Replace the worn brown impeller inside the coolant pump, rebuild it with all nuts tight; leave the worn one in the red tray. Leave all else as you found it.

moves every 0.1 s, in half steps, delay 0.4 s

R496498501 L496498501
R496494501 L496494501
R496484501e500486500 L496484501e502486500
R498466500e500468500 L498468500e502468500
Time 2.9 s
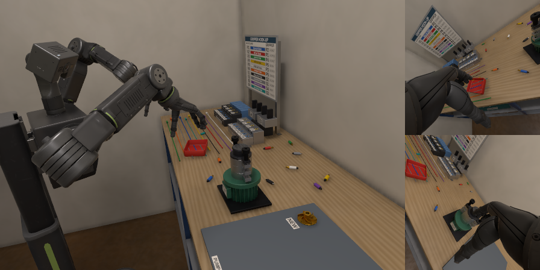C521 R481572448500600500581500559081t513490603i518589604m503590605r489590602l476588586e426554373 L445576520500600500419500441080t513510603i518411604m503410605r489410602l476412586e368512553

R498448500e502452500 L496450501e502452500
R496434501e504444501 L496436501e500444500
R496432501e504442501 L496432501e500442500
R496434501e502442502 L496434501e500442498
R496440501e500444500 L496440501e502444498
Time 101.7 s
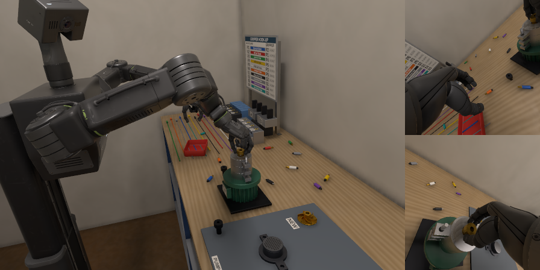C521 R524603465499600500598501479022t512523604i520557605m505558605r492534554l482533549e488526401 L482590526500600500403500477038t512486604i520435606m506435606r491466555l482467550e398538566

R499496496504370499500r500500498l500500498
R502496498504380499500
R502496498504380499500t498515495r500501498l500501499e513590481
R502496498504372499500
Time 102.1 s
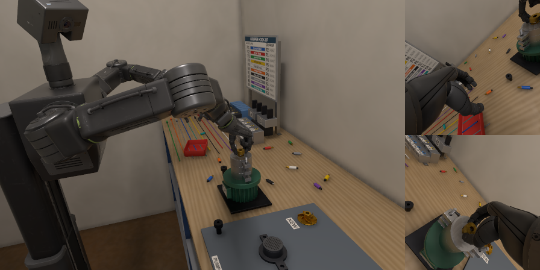C521 R524603465498600499580502560020t515524604i520556605m505557604r492534551l483533546e490529381 L482590525500600500403500477038t512486604i520435606m506435606r491466555l482467550e398538566

R502496498506364501500
R500496498507356503500l500501499
R498496498507384503500t499507498i499497499m500496499e503550589
Rt499500500i500499500m500499500l500499500
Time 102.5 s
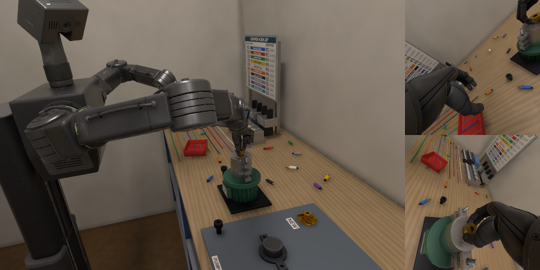C521 R524602464500600497531503595020t514524604i520556605m505557605r492534549l482533544e491536377 L482590526500600500403500477038t512486604i520435606m506435606r491466555l482467550e398538566

R498496500502500502500t499499500i500501500m500501500l500499501
R498496498500564500500t499499500i500502500m500502500
R497498496500612500500t499499500i500503500m500503500e497450421
R497498496502634500500t499498500i500503500m500504500
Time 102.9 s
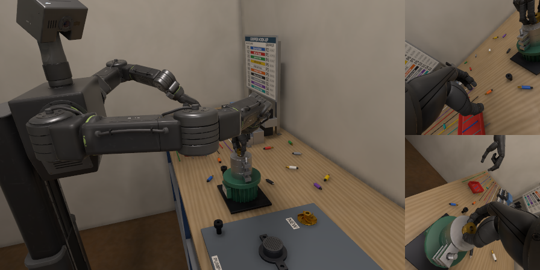C521 R524602464501600499458502591021t514524604i520556605m506557605r492534548l482534543e493550386 L482590526500600500403500477038t512486604i520435606m506435606r491466555l482467550e398537566

R496496499504634499500t499494500i500505500m500505500r500499502l500500501e486378472
R494496499506622501500r500499505
R493496497504610501500l501499504e483400528
R493498497502612502500e491454526
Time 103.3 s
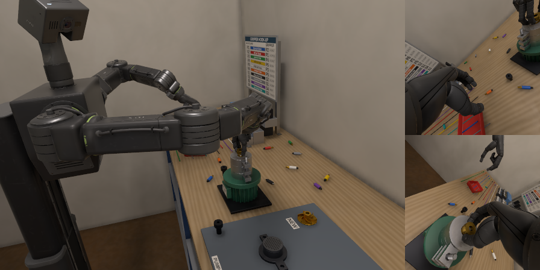C521 R525602465501600498476502597026t514521604i520559605m506559605r492534548l482533544e493548382 L482590526500600500403500477038t512486604i520435606m506435606r491466555l482467550e398538566

R497498496502624500500r500500502l500500503
R502496500504638497500l500500502
R504494499503646495500t500502500i499499500m500499500r500500502l500500502
R502494502501648496500t500507500i499493500m500494500e496508603
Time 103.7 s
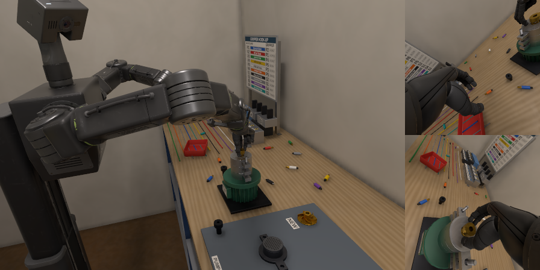C521 R524602465499600499552502586036t513515604i520564605m506564605r492533553l482533547e490527381 L482590526500600500403500477038t512486604i520435606m506435606r491466555l482467550e398538566

R498496500497646496500t500511500i500488500m500488500e485500621
R496498499497614496500t500503500i500499500m500499500e480492606
R496498499497564496500t501508498i500499499m499499499r500501498l500501498
R497498496498494498500t502514496i499497498m499497498r500500497l501500498
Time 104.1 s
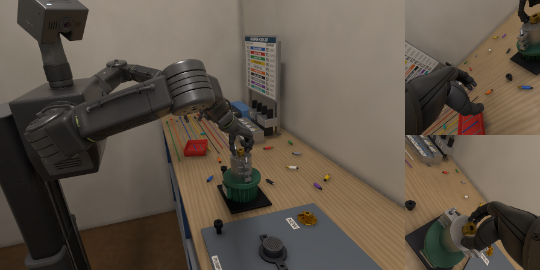C521 R524602464498600501596502527035t513516604i520563605m506563605r492533555l482533550e490527391 L482590525500600500403500477038t512486604i520435606m506435606r491466555l482467550e398538566

R499498496498430500500t502516495i499494498m500494498l501500498e511502443
R501498494500384500500t502517495i499493499m500493498r500500498l501500498
R499498494500364500500t501516495r500500498l500500498
R499498494500356500500r500500498l500500498
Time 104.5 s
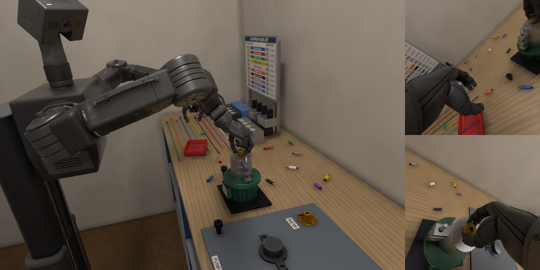C521 R524602465500600501596500470024t512522604i520557605m505558605r492534554l482533549e488526403 L482590526500600500403500477038t512486604i520435606m506435606r491466555l482467550e398538566

R499498494500356500500t499517495r500500498l500500498
R499498496502364502500i499493498r500500498
R501498496504374499500t498516495r500500498l500501498
R502496498504382499500
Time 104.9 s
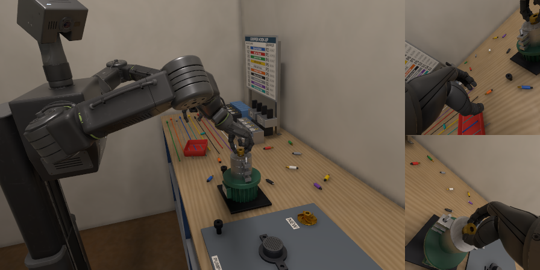C521 R524602465499600500595501530021t514523604i520556605m505556604r492533551l483533547e490527387 L482590525500600500403500477038t512486604i520435606m506435606r491466555l482467550e398538566

R504498497504378499500
R504498497504370501500t499515495m500493498r499501499l500501499
R502498498505360503500
R500498500507360503500
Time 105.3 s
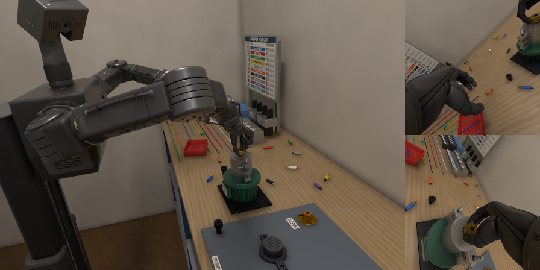C521 R524602465499600498549502587021t513524604i519556605m505557604r492533549l482534544e491533378 L482590526500600500403500477038t512486604i520435606m506435606r491466555l482467550e398538566

R498498500507392505500
Rt498515495r500501499
hold
hold
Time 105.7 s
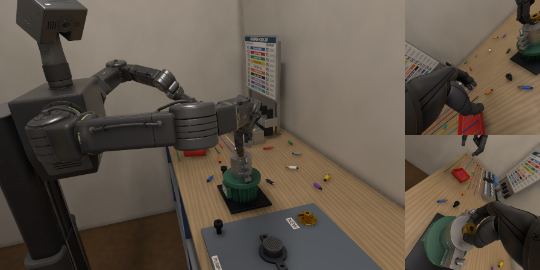C521 R524602464501600497489503599021t514523604i520557605m505557605r491534548l482535543e492546379 L481590525500600500403500477038t512486604i520435606m506435606r491466555l482467550e398538566

hold
hold
R498498500500502500500t498509498i500496499m500497499r500501500e498492500
R498498500500512500500t500501500i500499500m500499500r500500499
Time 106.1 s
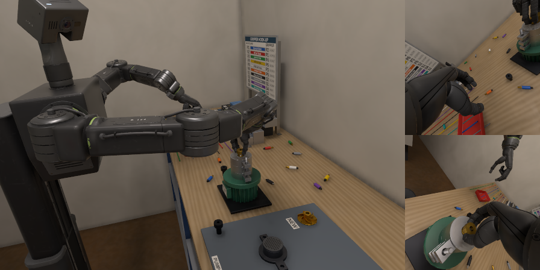C521 R524602464500600500446500584021t514523604i520557605m505556605r491535547l482535543e493552389 L482590525500600500403500477038t512486604i520435606m506435606r491466555l482467550e398538566

R500498500500550500500t500499500i500501500m500501500r500499500
R500498498500592500500t500499500i500502500m500502500r500499500e501468422
R499498496500620500500t500499500i500503500m500503500
R495498497502630500500t500498500i500503500m500503500r500501500
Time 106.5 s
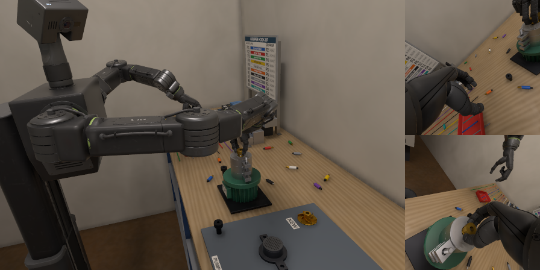C521 R524602464500600500446500584022t513523604i520556605m505557605r491535547l482535543e493552390 L482590525500600500403500477038t512486604i520435606m506435606r491466555l482467550e398538566

R493496497504628499500t500495500i500506500m500505500r500500503l500499502e489396476
R491496498506620499500t499495500i500504500r500499503l500498504e488402500
R491496498504616499500r500499505l500499503e493440514
R496498499504624499500e499480527
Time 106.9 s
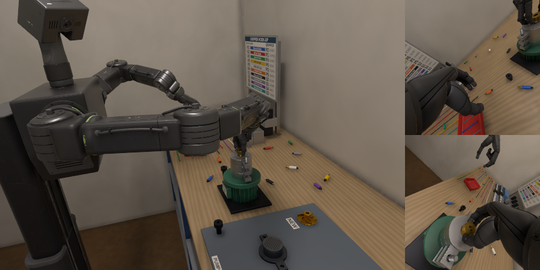C521 R525602465500600498483503599026t514520604i520559605m505559605r492534547l482535543e493547381 L482590526500600500403500477038t512486604i520435606m506435606r491466555l482467550e398538566

R500496500504636499500l500500501
R504496501504644497500r500500502l500500501e501494577
R502496502501648496500t500505500i500497500m500497500r500500503l501499503e496488603
R500496500499648496500t500510500i500491500m500491500e484474627
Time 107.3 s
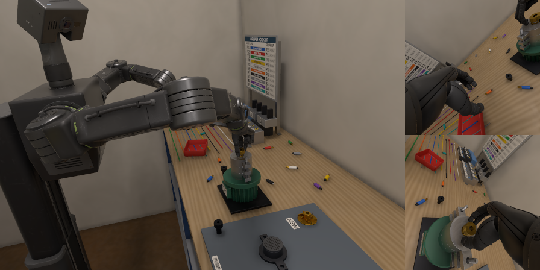C521 R524602464499600498550502586036t513515604i520564605m505563605r492534551l482533546e491532378 L482590526500600500403500477038t512486604i520435606m506435606r491466555l482467550e398538566

R498496498497634496500t500502500i500498500m500498500e475468631
R498496498497590496500t500506499i500497500m500498500r500500499
R497496496498532498500t501512497i499497499m500497499r500500497l500501498e486480543
R497498496498460500500t502519495i499491498m500492498l500500498
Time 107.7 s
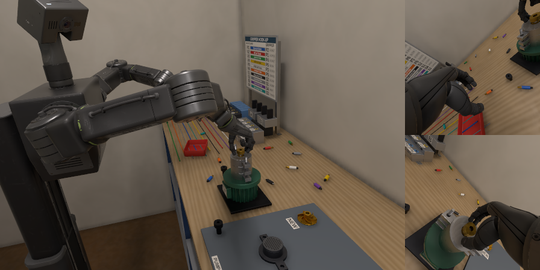C521 R524602465498600501599502517032t513517604i520562605m505562605r492534555l482533549e491530392 L482590525500600500403500477038t512486604i520435606m506435606r491466555l482467550e398538566

R499498494500404500500t502517495i499493498r500500497l501500498e516510417
R499498494500372500500t502517495i499493498m500492497l501500498
R499498494500358500500m500493498r500500498
R499498496500356500500t500517495r500500498l500500498
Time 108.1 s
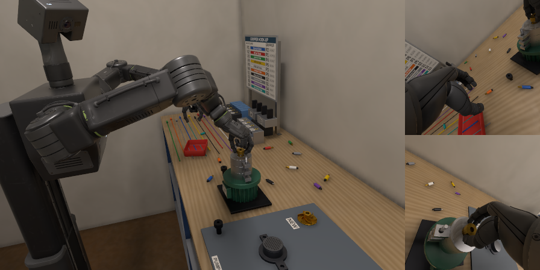C521 R524602465500600501596500471024t512521604i520557605m505558605r492534554l482533549e488527403 L482590526500600500403500477038t512486604i520435606m506435606r491466555l482467550e398538566

R499498496502358500500t498517495r500500498l500500498
R499496496504368499500
R501496496504376499500t498516495r500501498l500501499
R502496498504376499500e510582480
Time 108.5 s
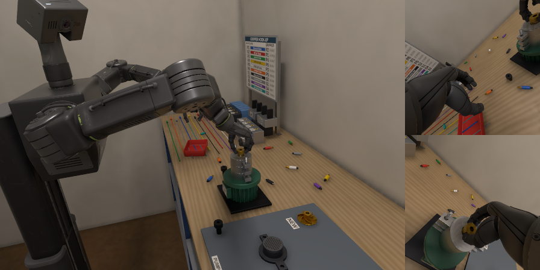C521 R524602465499600500595501530021t515523604i520556605m505556604r492534551l483533546e490528389 L482590525500600500403500477038t512486604i520435606m506435606r491466555l482467550e398538566

R502498498504370499500
R502498500504362501500
R502498500507356503500m500492497r499501499l500501499e506582582
R500494500507378505500
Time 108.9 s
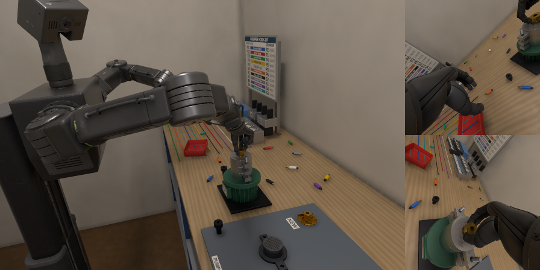C521 R524602465499600498549502587021t513524604i520556605m505557605r492534549l482533544e491533378 L482590526500600500403500477038t512486604i520435606m506435606r491466555l482467550e398538566

R498492500507420505500
R498490500
R496490499
Rt496515495i499492498r500501499
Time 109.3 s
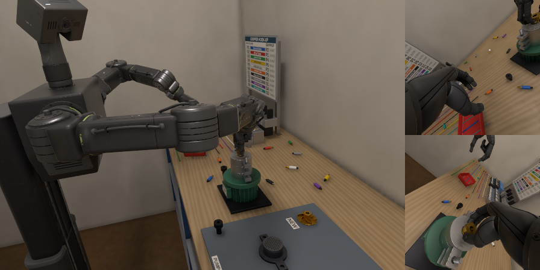C521 R524602464501600497477503597021t514524604i520557605m505557605r492535548l482534544e493548382 L482590525500600500403500477038t512486604i520435606m506435606r491466555l482467550e398538566

hold
hold
R498496500
R498498500t498512497i499495499m500494498
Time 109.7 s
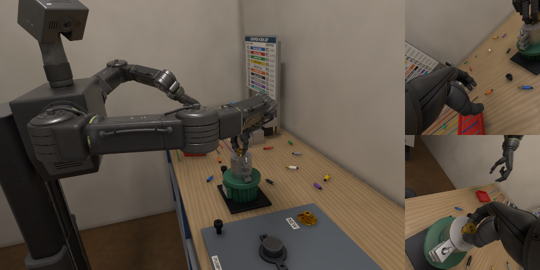C521 R524602464500600500445500584021t514524604i520557605m505557605r491535547l482535543e493551390 L482590525500600500403500477038t512486604i520435606m506435606r491466555l482467550e398538566

R498498500502502500500t499504499i500498500m500498499
R498498500500512500500t500499500i500501500m500501500
R500498500500550500500t500499500i500502500m500502500
R500498498500592500500t500499500i500502500m500502500e501468424
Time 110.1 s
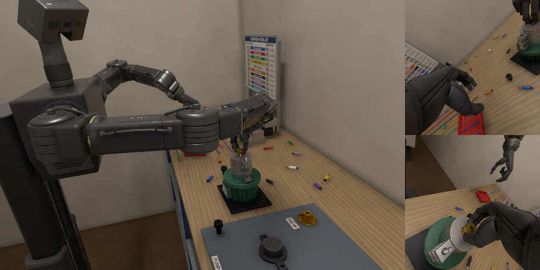C521 R524602464500600500445500584021t513524604i520556605m505557605r491536547l482535543e493551390 L482590525500600500403500477038t512486604i520435606m506435606r491466555l482467550e398538566

R497498496500626500500t500499500i500503500m500503500
R493498497502638500500t500494500i500506500m500505500r500499501l500500501e489394443
R491496498506632499500t500494500l501498502
R493496497506618499500r500499505l500498504e481378518
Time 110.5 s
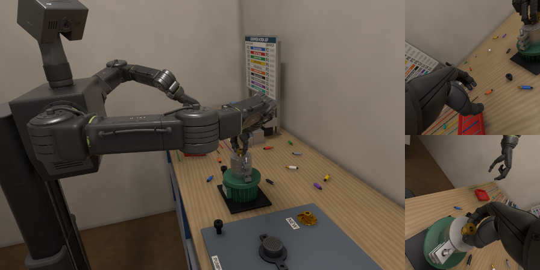C521 R524602465500600499452501588025t513521605i520558605m505558605r491536547l482535543e493551388 L482590526500600500403500477038t512486604i520435606m506435606r491466555l482467550e398538566

R493498497504612501500r500499504l500499503e487426525
R497498496502620502500e496474533
R502498498502634500500r500500502l500500501
R504494499501642496500l500500501
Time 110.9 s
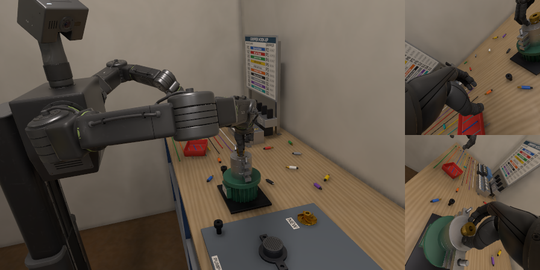C521 R525602465500600498523502597034t513516605i520563605m505563605r491535548l482534544e491536378 L482590525500600500403500477038t512486604i520435606m506435606r491466555l482467550e398538566

R502494500501646494500t500505500i500497500m500497500r500500504l501500503e499506596
R500496500499648496500t500510500i500491500m500491500e491506612
R496498501499634496500t500511500i500489500m500489500e482496618
R496498499498590498500t500504499i499499500m500499500r500499500
